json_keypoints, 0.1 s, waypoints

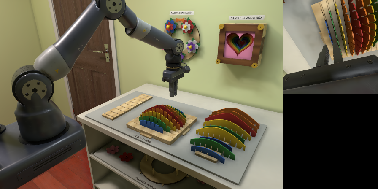R 603 -185 135, 0 0 -100, -100 0 0, 14. Base. Camera -189 -671 518, 70 61 -38, 64 -77 -5
{"arm": {"points": [602.8, -184.4, 255.1, 619.7, -184.7, 135.0, 585.4, -184.7, 135.1]}, "base": [0.0, 0.0, 0.000]}

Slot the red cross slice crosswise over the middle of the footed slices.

{"arm": {"points": [602.4, -187.3, 254.5, 619.5, -187.4, 134.5, 585.2, -187.3, 134.6]}, "base": [-1.0, -30.2, 0.000]}
